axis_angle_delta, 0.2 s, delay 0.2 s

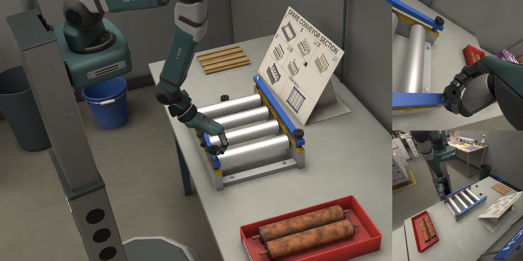R 294 -228 160, 0 0 -100, 68 -73 0, 26, tips 15 26 124, 24 68 126, 6 66 125. Base. Camera -207 -1425 1220, 28 75 -60, 89 -44 -12

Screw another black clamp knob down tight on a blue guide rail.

position: 0.1 0.0 -1.1; rotation: 0.28 -0.27 0.92 0.3; gripper: 1.1; thumb: 0.1 2.0 -0.6; index: -0.2 -1.2 -0.3; middle: 0.0 -0.8 -0.3
base: 0.0 0.0 0.0
